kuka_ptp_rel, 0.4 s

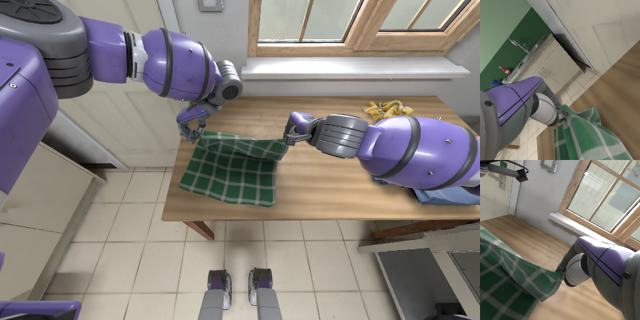R joints 76 59 -77 130 21 -69 84, 469 -147 957, 19 14 -97, 98 -4 18, 0, tips 6 50 119, 18 46 123, 4 58 127, -13 48 122. L joints 116 15 -121 82 87 -100 147, 495 151 939, -15 7 -99, -9 -99 -6, 0, tips 19 -47 121, 16 -57 125, 4 -49 123, -12 -49 122. Torso joints 475. Base. Head 0 57. Camera 134 0 1351, 54 0 -84, 0 -100 0

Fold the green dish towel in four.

R: PTP_REL {A1 -3.17, A2 -1.16, A3 -3.69, A4 4.60, A5 -6.89, A6 -6.89, A7 5.78}
L: PTP_REL {A1 0.47, A2 2.84, A3 -2.61, A4 9.53, A5 -2.42, A6 3.68, A7 6.46}
